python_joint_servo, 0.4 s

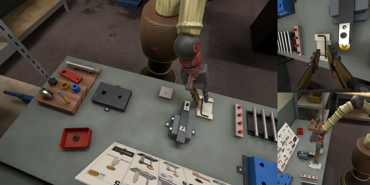R joints -24 23 27 93 52 35 153, 555 376 69, 1 50 -87, 15 -86 -49, 22. Torso joints 228. Base. Camera 952 272 630, -45 -25 -86, -46 89 -1
arm.servo_j([-0.426, 0.397, 0.476, 1.618, 0.914, 0.607, 2.663])
arm.gripper.move(0.022)
torso.move(0.228)
base.move(0.000, 0.000, 0.000)

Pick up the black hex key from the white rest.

arm.servo_j([-0.426, 0.394, 0.486, 1.620, 0.943, 0.593, 2.649])
